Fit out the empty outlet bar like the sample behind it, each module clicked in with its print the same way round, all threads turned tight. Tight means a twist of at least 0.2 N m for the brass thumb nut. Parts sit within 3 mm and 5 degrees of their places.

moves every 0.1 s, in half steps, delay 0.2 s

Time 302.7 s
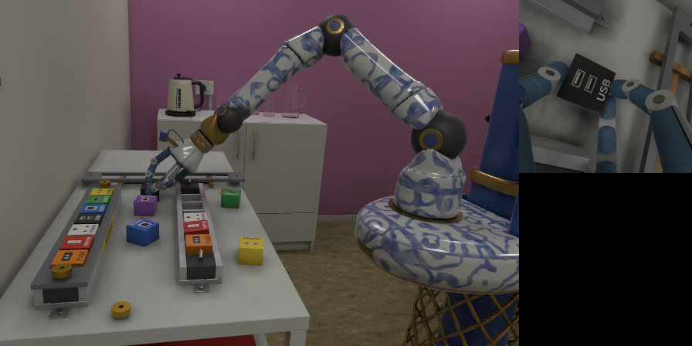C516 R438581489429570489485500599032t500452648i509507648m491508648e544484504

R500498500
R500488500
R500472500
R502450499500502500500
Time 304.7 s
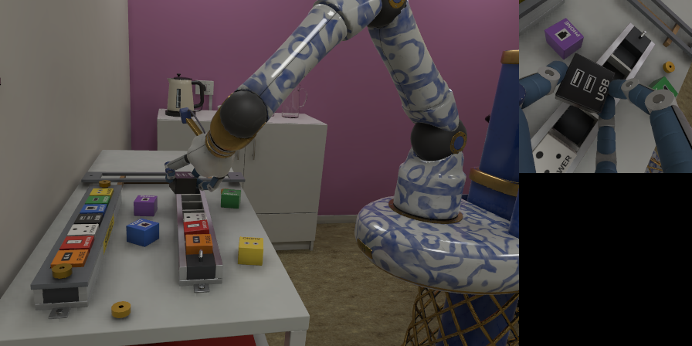C516 R470563448464563568591509540031t500451648i509506647m491507647e549473439

R507520488502512499500
R503514497
hold
R500500500
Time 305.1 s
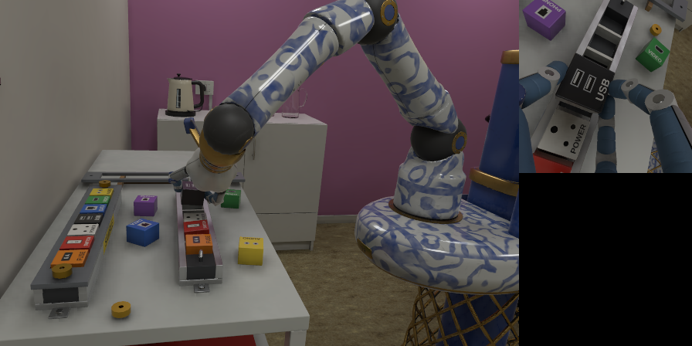C516 R475566442478563575597509521031t500451648i509506647m491507647e544480433

hold
R500500500
R502510501500502500500
R504520501
R502524501502502499500
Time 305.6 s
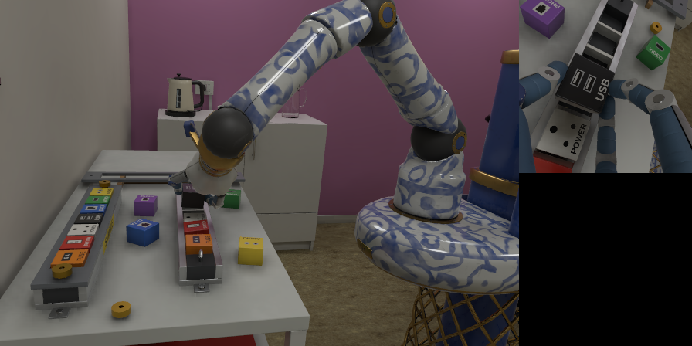C516 R475567442478562575597508521031t500451648i509506647m491507647e544480432

R502522499
R500516500
R500510500
R504504499
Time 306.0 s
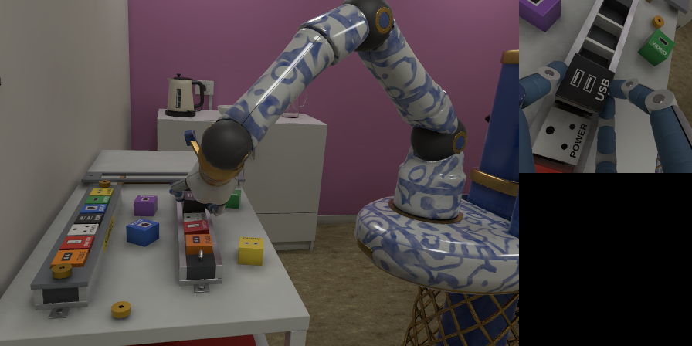C516 R475572442480562576598508520031t500451648i509506647m491507647e542483431

R507502496
R505502497497500497500
R500504500494500491500
R496506501491500488500
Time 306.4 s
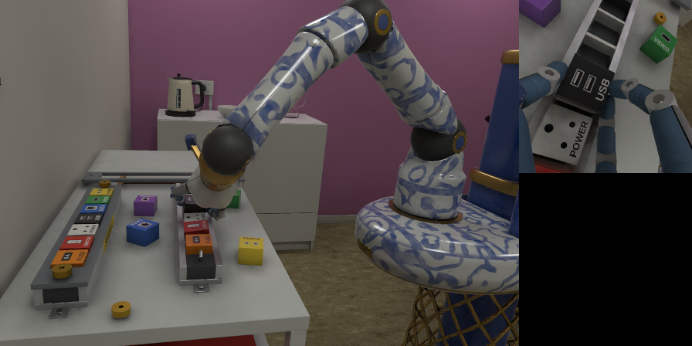C516 R476573441480562576598508520031t500451648i509506647m491507647e542483431

R496506501491500488500
R497504503493500489500
R497504503496500493500
hold
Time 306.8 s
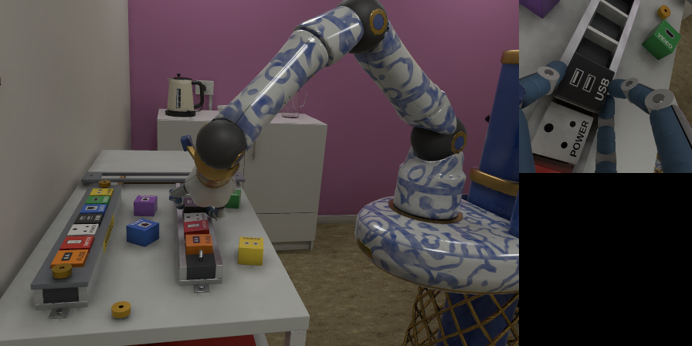C516 R476574442484567573598502519031t500451648i509506647m491506647e540483433

hold
hold
Rt500491500i503501500m497501500
hold
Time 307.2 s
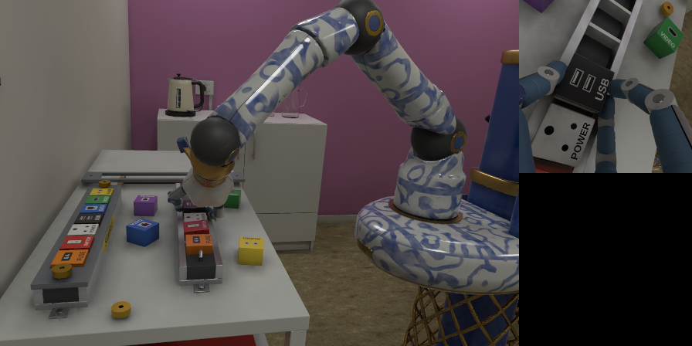C516 R475575442487569571598499519031t500451648i509506647m491506647e539484434

Rt500491500
Rt500491499i503502500m497502500
Rt500491499i501501500
Rt500492499
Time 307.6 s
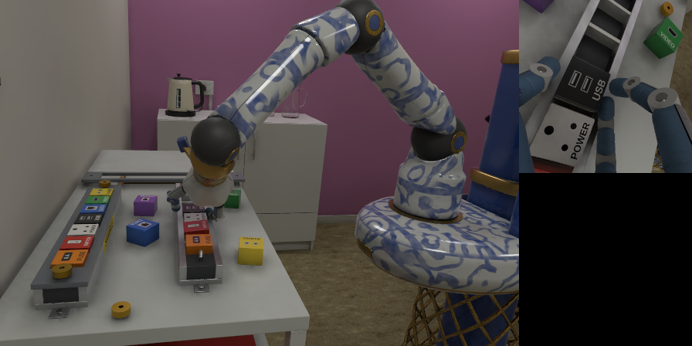C516 R475575442486569571598499519041t500442648i512507647m489507647e539484434

Rt500495499m498501501
Rt500496499m499501501
Rt500498500m500500501
Rm501500501
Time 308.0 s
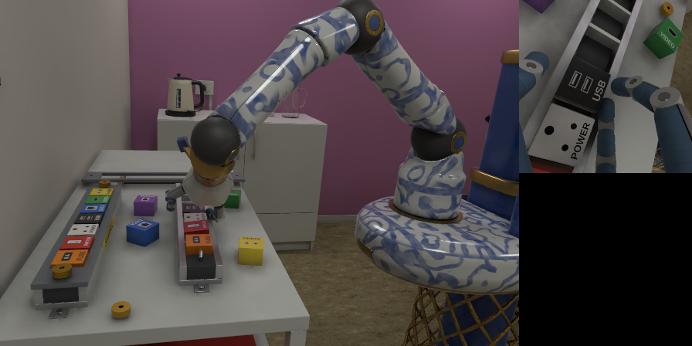C516 R475575442486569571598499519049t500432647i513508647m488508646e539484434

hold
Rm501499500
Rm500499500
Rm499500500
R502498499t500501500
R506496500m498500499
R507488502t500502500
R505478503t500502500m499500500
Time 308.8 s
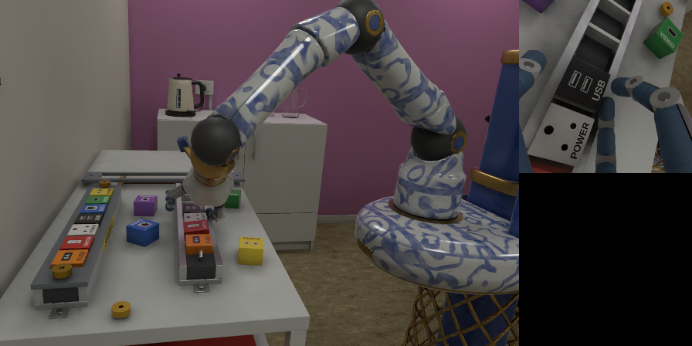C516 R476575442486569571598499519050t500431647i513508647m488508647e539484434

R505464509500502500500t500502500
R510452522500504500500t500502500
R520458542500508500500
R530476566500514500500
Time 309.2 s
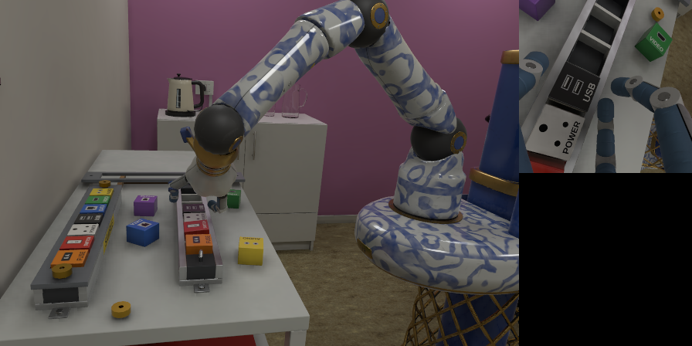C516 R477569443487569571598500519049t500433647i513508647m487508647e542481435

R539490589500518500500
R545496606498522501500
R548502607498522501500
R543506598500520500500
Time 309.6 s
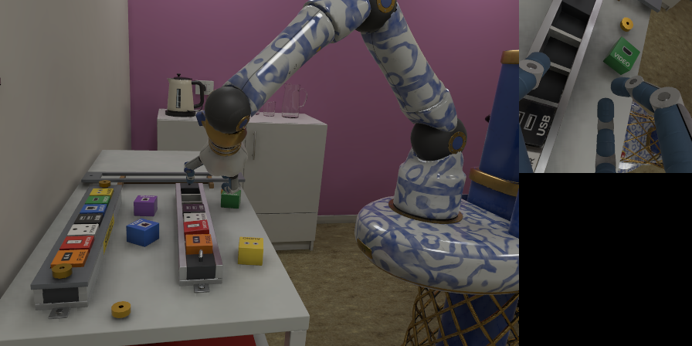C516 R483565459494569572600500509048t500434647i513508647m487508647e546473442

R535516577500518500500
R525530555500512500500
R513534534500506500500
R506528513
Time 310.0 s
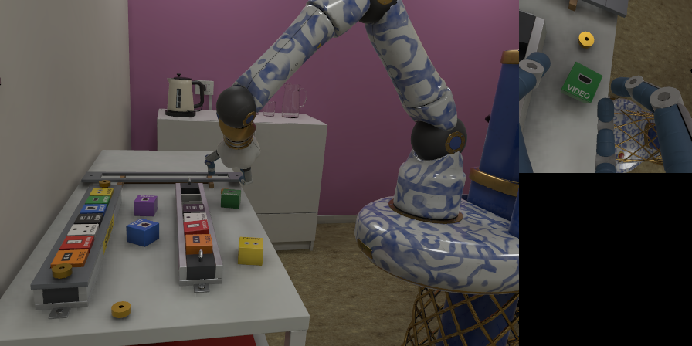C516 R492567478503570572600501495048t500434647i513508647m487508647e549469450

R501518502
hold
R500502500
hold
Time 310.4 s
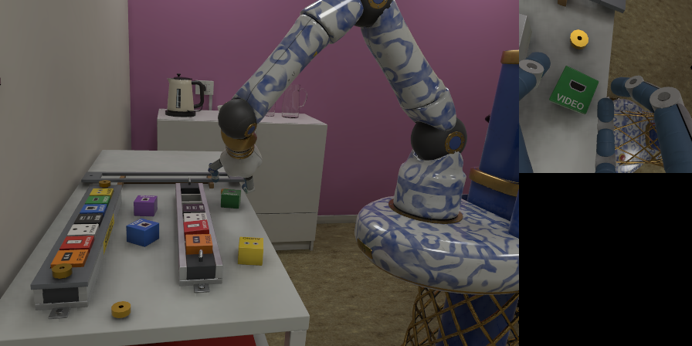C516 R493572481505569572600500493048t500434647i513508647m487508647e547471451

hold
R499504498499502498500
R500508494
R500516494
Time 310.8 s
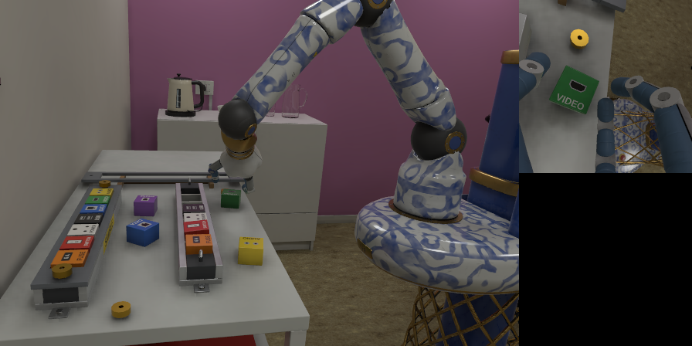C516 R493573481505570572600500493048t500434647i513508647m487508647e546471451

R501522496
R499528498
R499528498
R500524500
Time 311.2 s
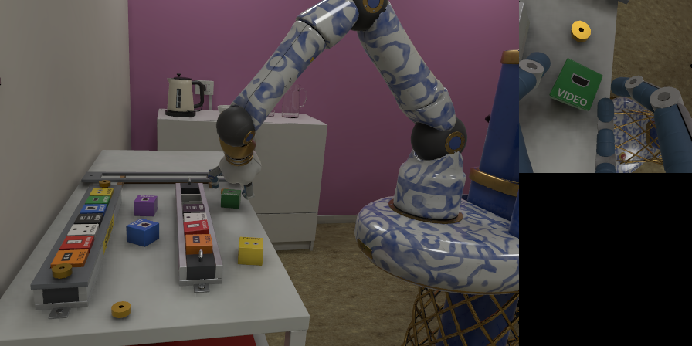C516 R493576480506570572600500492048t500434647i513508647m487508647e544473450

R500516500
hold
hold
R502500499
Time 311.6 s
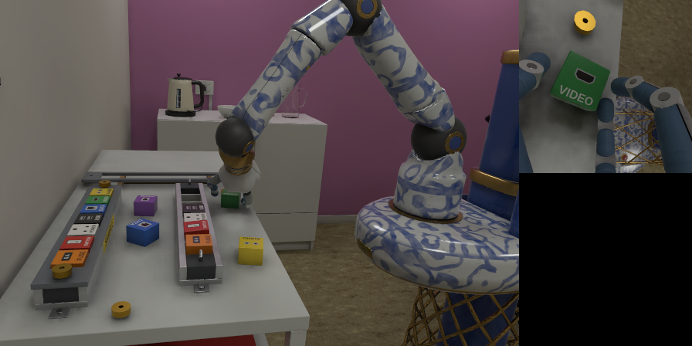C516 R493581479506570572600500492048t500434647i513508647m487508647e542475449

hold
Rt500510501i497498500m502498500
hold
Rt500510501m503498500
Rt500510500i497498500m503498500
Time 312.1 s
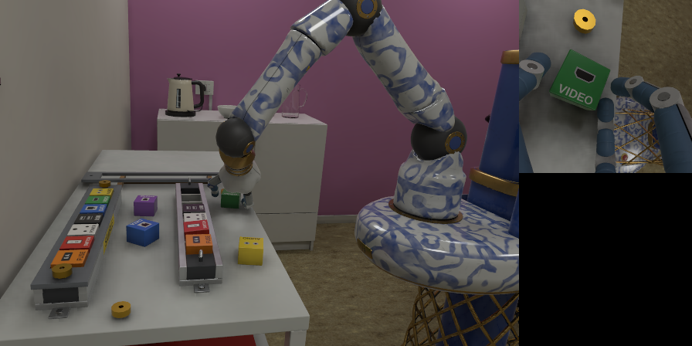C516 R493581479506570572600500492046t500436647i512507647m487508647e542475449

Rt500510500
Rt500510500
Rt500510499i498499498m503498498
Rt500511499i499498498m504496497
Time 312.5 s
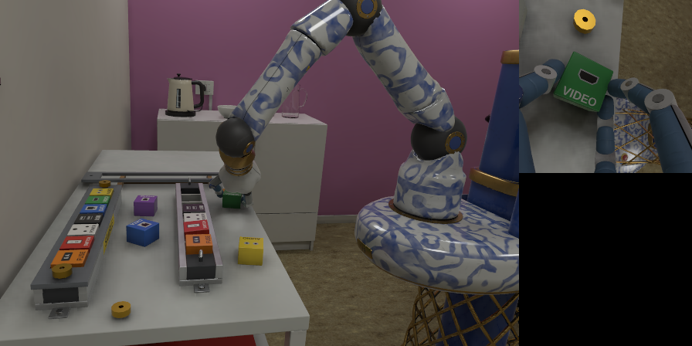C516 R493581479506570572600500492033t500449648i509506647m490506647e542475449

Ri499496498m504495497
Ri498493497m503493497
Ri497493498
Ri498493498
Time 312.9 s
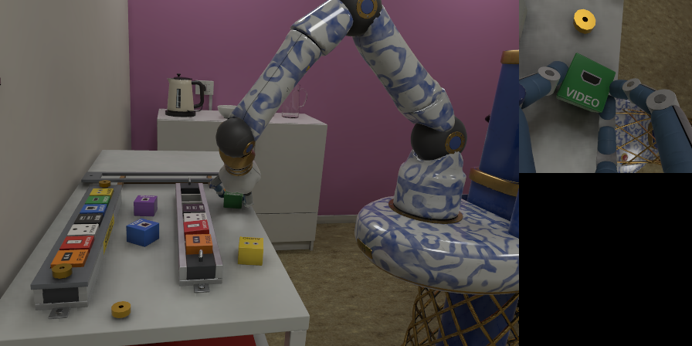C516 R493581479506570572600500492032t500452648i510507647m491508647e542475449

hold
R500498500
R500486500
R500472500
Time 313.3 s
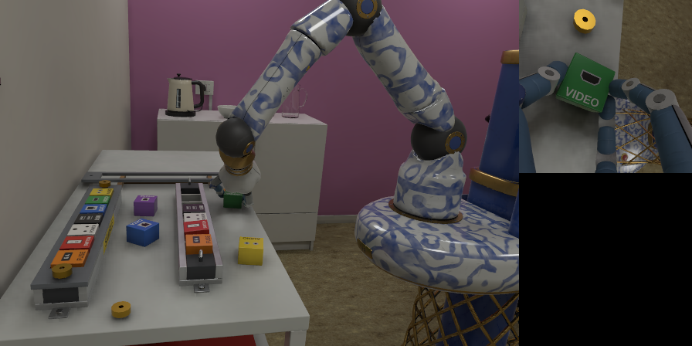C516 R493581479506570572600500492032t500451648i510506647m491507647e542475449

R500450500500498500500
R498434501500494500500
R493432498502484501500
R487442497502470501500
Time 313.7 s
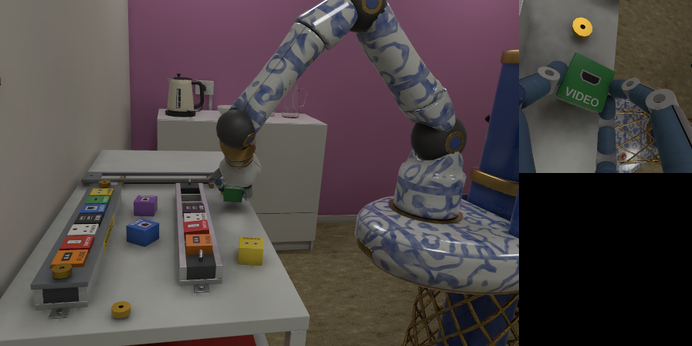C516 R493575479505570571600500493032t500451648i510506647m491507647e545472450

R479464493502454501500
R473484493503440503500
R467494492503430505500
R465498493503426505500
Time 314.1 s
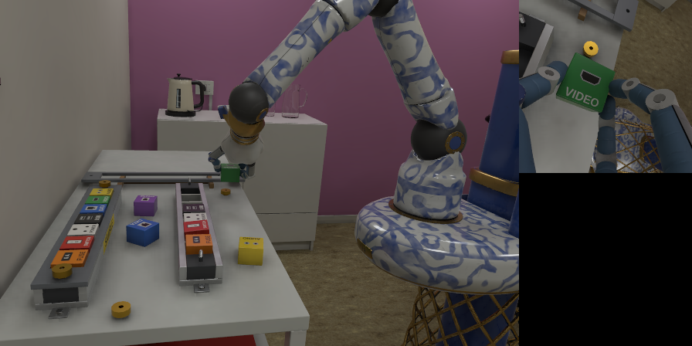C516 R490564479490569572599501514032t500451648i510506647m491507647e554465452

R465500493502424506500
R465500493500424506500
R465500493500424506500
R467500492499428504500
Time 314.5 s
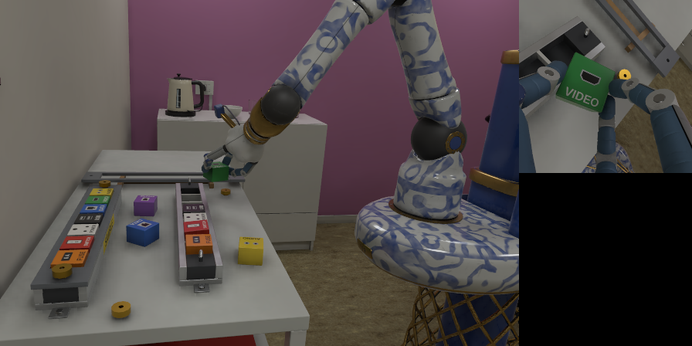C516 R481563476453566558579503561032t500451648i510506647m491507647e563459455

R469502494497432503500e509494558
R468502496497434503500e500498579
R468500496497436503500e495506588
R467500492497436503500
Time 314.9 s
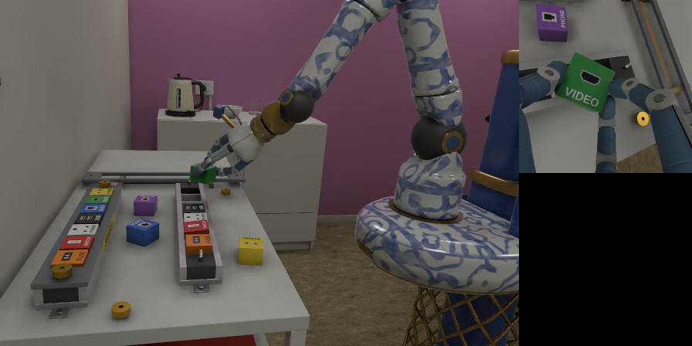C516 R474563474428565526538505592032t500451648i510506647m491507647e568457463

R470504496497440503500
R475510500495452503500
R482514501495468503500
R490516501497482503500
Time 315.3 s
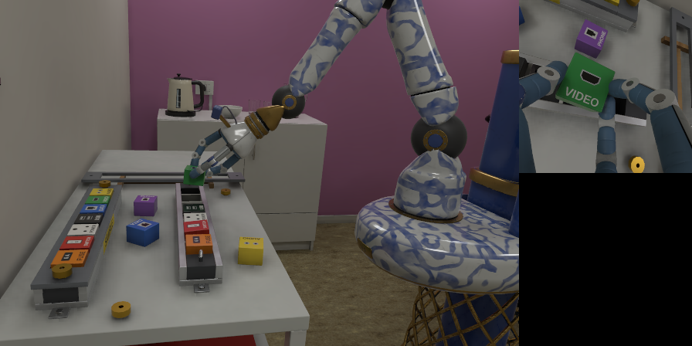C516 R467564471424564491494506600032t500451648i510506647m491507647e566459482

R494516502
R498510501
hold
hold
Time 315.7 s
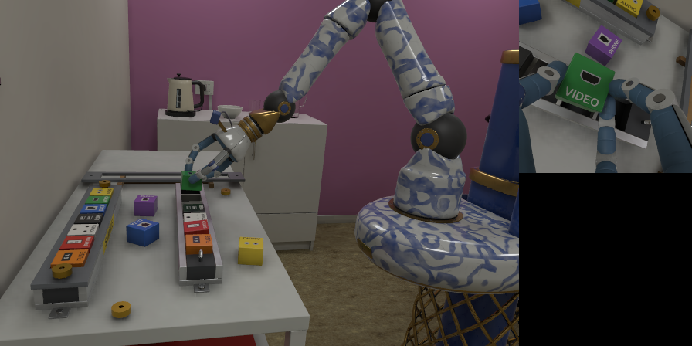C516 R465567471425563479479508597032t500451648i510506647m491507647e564464494

R500500508498504501500
R501502512498508499500
R503510510
R501520504
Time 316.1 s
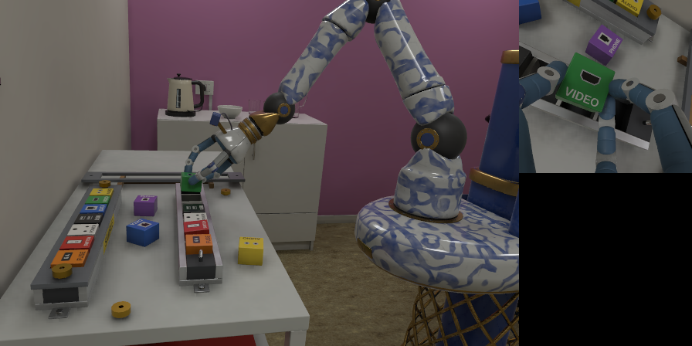C516 R465567472425563479480509598032t500451648i510506647m491507647e563465495

R500524500
R500520500
R500514500
hold
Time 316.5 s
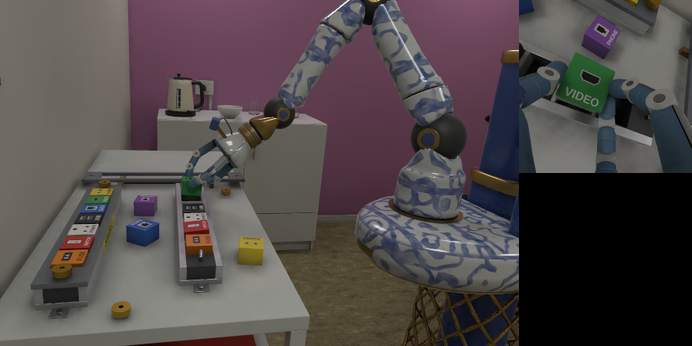C516 R465571473425563480482509598032t500451648i510506647m491507647e561466495

R503502503
R505502505
R503504503505502497500
R498506501511502493500
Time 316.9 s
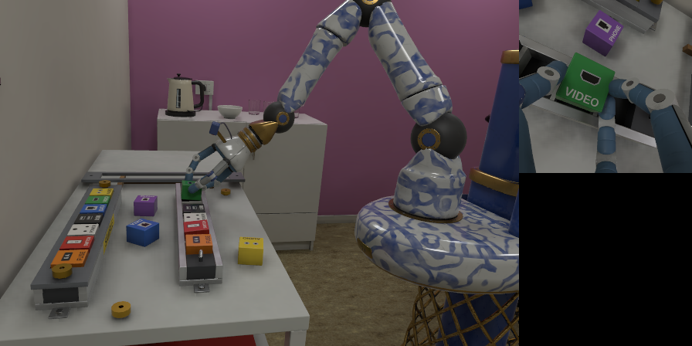C516 R465573473425563480482509598032t500451648i510506647m491507647e560467495

R498506499512500492500
R497504497511500493500
R497504497509500494500
R497504497507500496500
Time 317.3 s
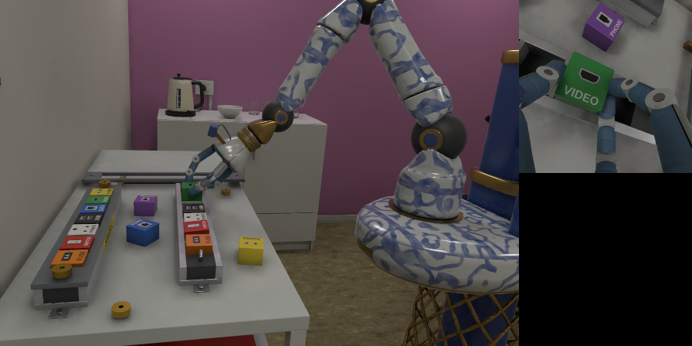C516 R465574473427566484483504598031t500450648i511505647m493506646e559466491

hold
hold
hold
hold
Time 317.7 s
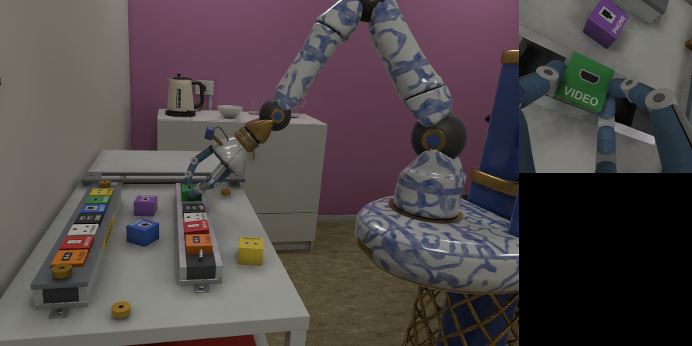C516 R465575473429569487483500598032t500450648i510505647m492506646e558465487

hold
R500500500
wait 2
Rt500491500i503502500m497501500
hold
Rt500491499m498502500
Rt500491499m498502500
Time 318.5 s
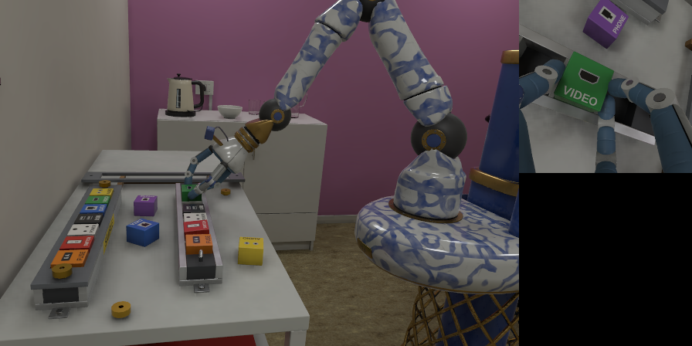C516 R465575473429569488483500598035t500446648i511506647m491506646e558465487

Rt500491499i499500500m498502500
Ri499500500m497501500
Ri500500499
Rt500500499i501500500m499499501
